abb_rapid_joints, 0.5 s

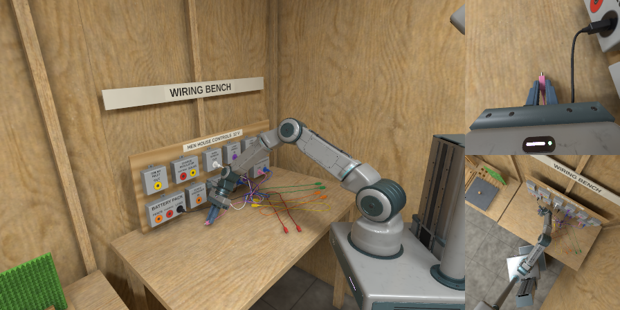R joints 47 58 24 80 24 39 -98, 662 -240 24, 41 40 -82, 70 -71 1, 12. Torso joints 520. Base. Camera 445 765 658, 9 -95 -31, -100 -8 -5
MoveAbsJ [47.2,58.3,23.5,80.2,23.5,39.1,-98.0], vmax, fine, tool0;
g_MoveTo 11.8;
Set_torso [519.7];
Set_base [0.0,0.0,0.0];

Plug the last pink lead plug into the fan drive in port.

MoveAbsJ [59.1,45.0,26.2,95.2,27.2,38.3,-99.7], vmax, fine, tool0;
g_MoveTo 0.7;
